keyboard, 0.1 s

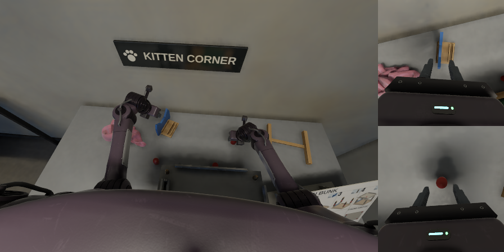R 273 816 403, 2 97 26, 100 1 -10, 61. L -182 671 488, 17 91 37, 92 0 -40, 40. Base. Camera 879, 0 85 52, 100 0 0

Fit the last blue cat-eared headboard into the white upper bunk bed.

R> d1 f7 w2 x3
